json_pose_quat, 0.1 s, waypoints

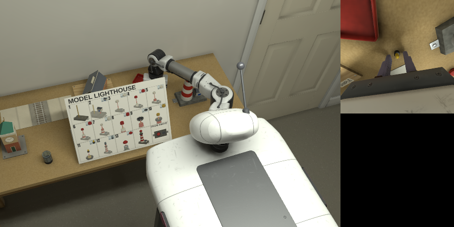R 806 -46 24, -17 7 -98, -37 -93 0, 32. Base. Camera -363 426 1548, 55 -27 -79, -35 -94 7
{"arm": {"position": [0.806, -0.046, 0.024], "rotation": [0.017, -0.978, 0.190, 0.088], "gripper": 0.032}, "base": [0.000, 0.000, 0.000]}

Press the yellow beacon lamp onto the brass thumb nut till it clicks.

{"arm": {"position": [0.805, -0.045, 0.016], "rotation": [0.017, -0.978, 0.189, 0.087]}}
